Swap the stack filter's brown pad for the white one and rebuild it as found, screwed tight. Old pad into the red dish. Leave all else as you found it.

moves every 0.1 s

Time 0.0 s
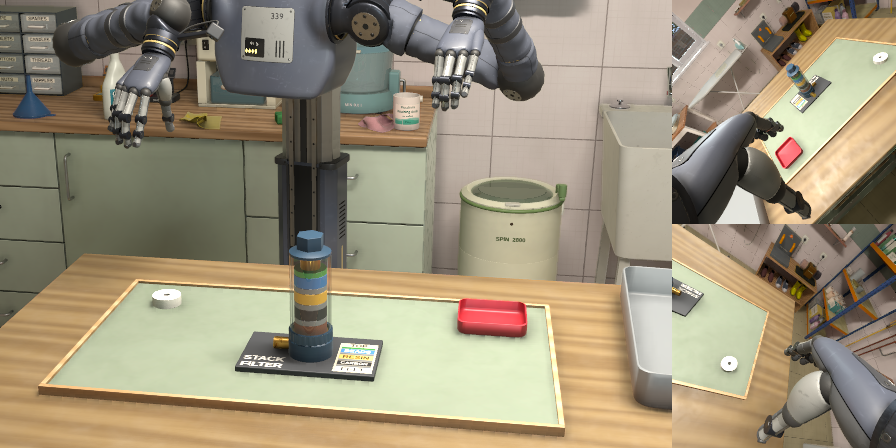C520 R420608661500600500462500408096t515488623i521606624m504606625r487607622l472604602e370581736 L550593668500600500538500592096t515512623i521394624m504394625r487393622l472396602e594598737

hold
B505500496
B517500485
B532499470
R495503495 L495502494 B545498458
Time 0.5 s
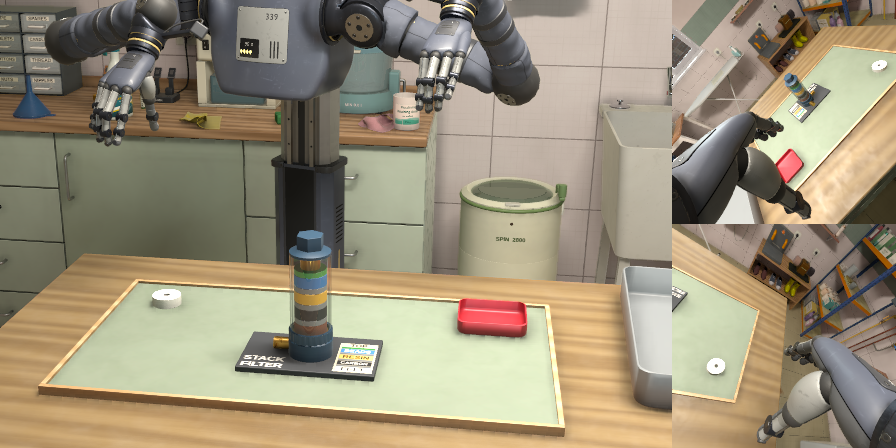C520 R409607657499600500456499410096t515488623i521606624m504606625r487607622l472604602e365581734 L539593656499600499544501590096t515512623i521394624m504394625r487393622l472396602e589598726

B553498452
R495503497 B555498452
B551498455
L502498504 B541498463
R503497504 B526499476
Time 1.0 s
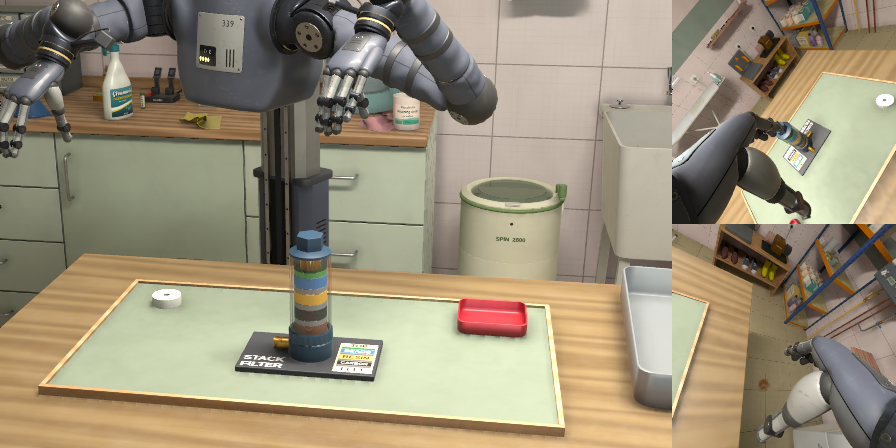C520 R373609645500600501442501418096t515488623i521606624m504606625r487607622l472604602e343581730 L501593623500600500558499582096t515512623i521394624m504394625r487393622l472396602e563598684

hold
R505497503 L505498505
hold
L503499502
hold
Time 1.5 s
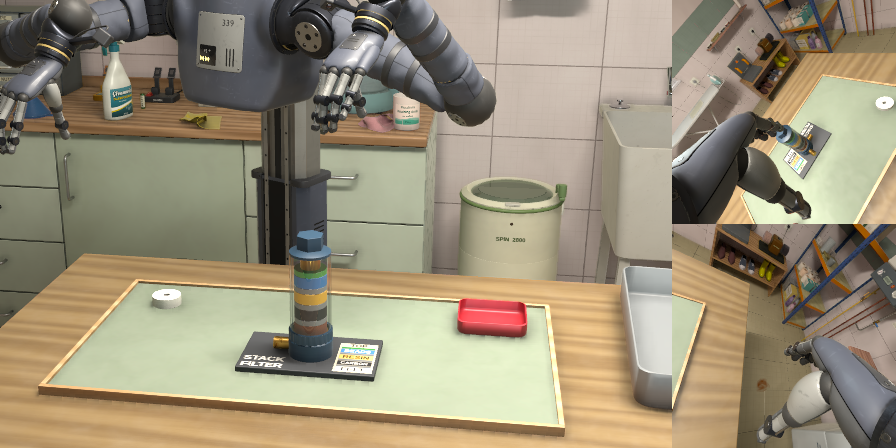C520 R374608645500600500442500418096t515488623i521606624m504606625r487607622l472604602e342581729 L502593623500600500558500582096t515512623i521394624m504394625r487393622l472396602e560598681

hold
hold
hold
hold
hold
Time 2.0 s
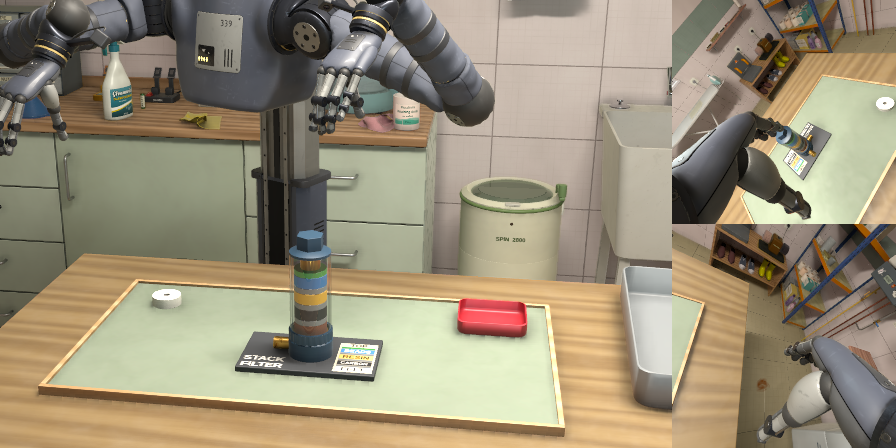C520 R373608645500600500442500418096t515488623i521606624m504606625r487607622l472604602e342581729 L502593623500600500558500582096t515512623i521394624m504394625r487393622l472396602e560598681

R499501499 L499501499
R499507499e500506500 L499506499e500506500
R500514500e500514500 L500514500e500514500
R500520501e500521500 L500520501e500520500
R500522501e500522500 L500522501e500522500
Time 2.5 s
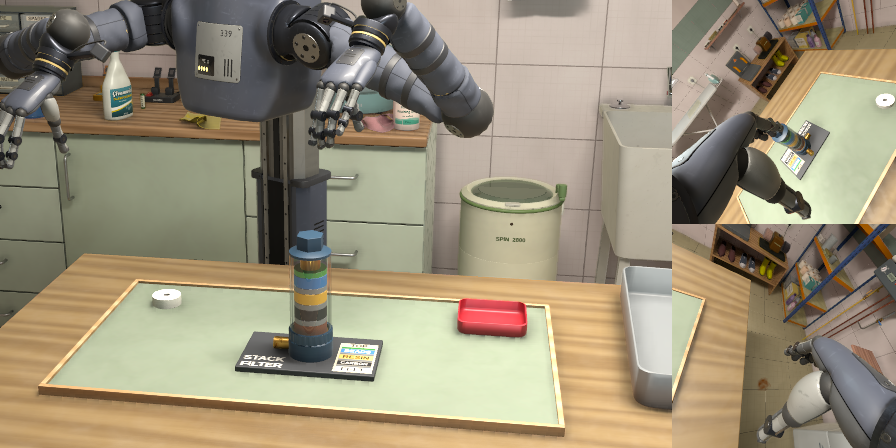C520 R373615645500600500442500419096t515488623i521606624m504606625r487607622l472604602e342586729 L501600623500600500558500581096t515512623i521394624m504394625r487393622l472396602e560603681

R500520500e500520500 L500520500e500520499
R500513500e500514500 L500513500e500514499
R500504500
hold
hold
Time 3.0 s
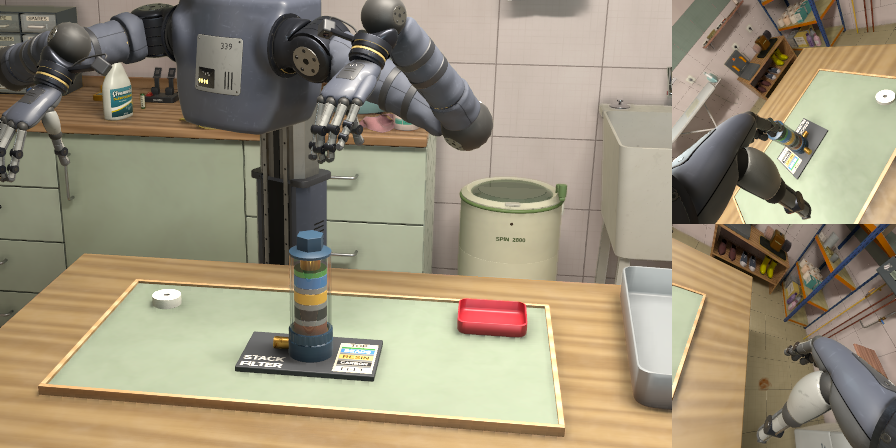C520 R373619645500600500442500419096t515488623i521606624m504606625r487607622l472604602e342592729 L501604623500600500558500582096t515512623i521394624m504394625r487393622l472396602e560609681

hold
hold
hold
Li501500500r500505501
Lm501500500r500528499l501515506
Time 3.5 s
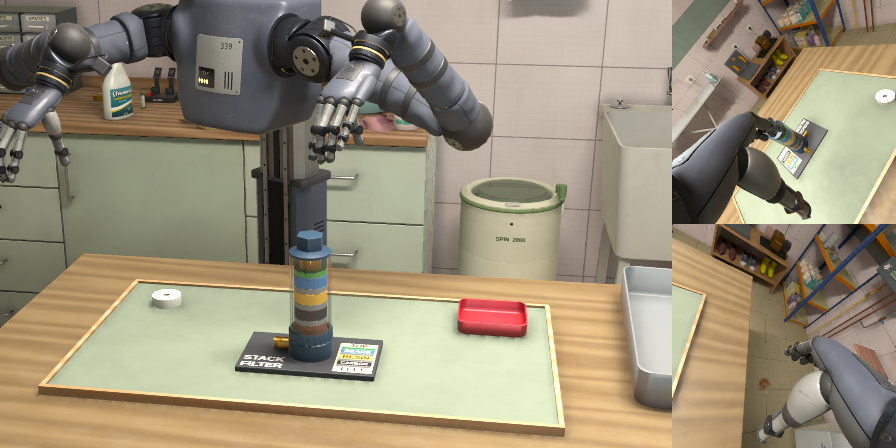C520 R373620645500600500442500419096t515488623i521606624m504606625r487607622l472604602e342592729 L501604623500600500558500581096t515512623i522394624m504394625r487397622l472396602e560609681

Li502500500m502500500r501560478l505546502
Lr502558452l507563477
Lr504534448l506547454
Lr502508467l504518458
Ll500500480
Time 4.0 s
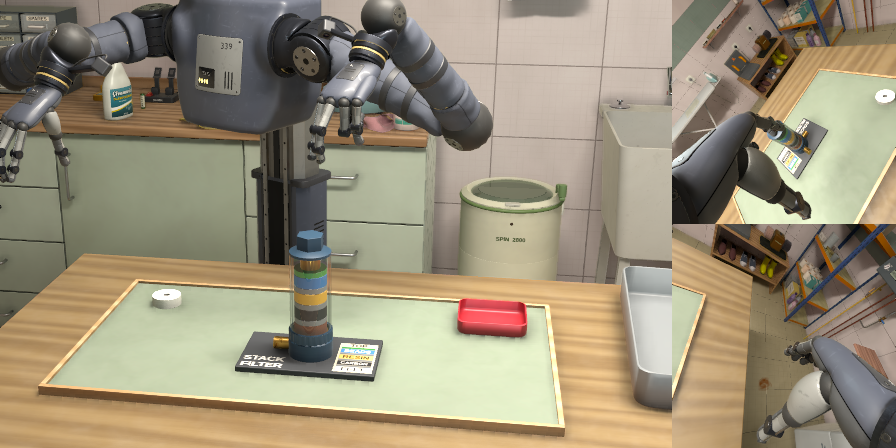C520 R373620645500600500442500419096t515488623i521606624m504606625r487607622l472604602e342592729 L501604623500600500558500582096t515512623i523394624m506394625r490460568l479462564e560609681

Lr500499497l501500496
Ll501500498
L499500500r500500499
L497500499500501500500l500499498
L496501499501502501500
L494502498501503501500l500500499e497501496
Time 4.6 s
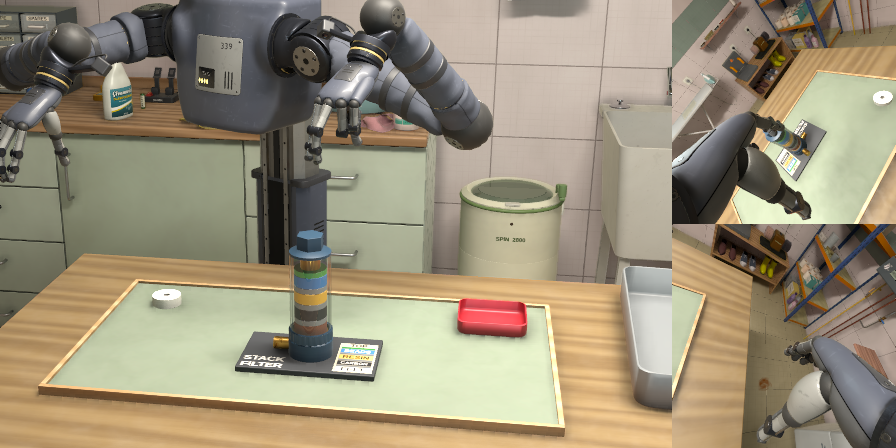C520 R373620645500600500442500419096t515488623i521606624m504606625r487607622l472604602e342592729 L500605622499600501560500580096t515512623i523394624m506394625r490460566l479461560e560609680

L492502498501504501500e495503494
L491502497501505501500e495501493
L489503497502506501500e495501492
L487503497502506502500e494502492
L485503496502507502500e493501491
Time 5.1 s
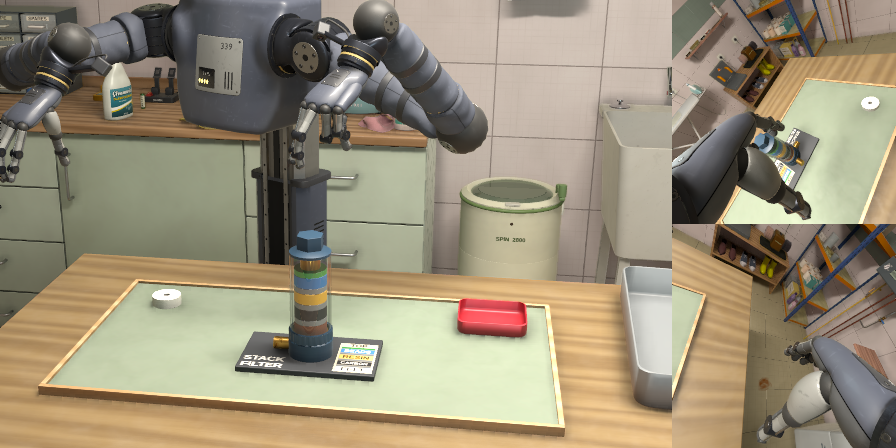C520 R373620645500600500442500419096t515488623i521606624m504606625r487607622l472604602e342592729 L494606621497600504567499574096t515512623i523394624m506394625r490460566l479461560e557609676

L484504496502508502500e492500490
L483503496502509502500e491500488
L482503495502509502500e491499487
L481503495502509501500e491498487
L480502495502510501500e491496487
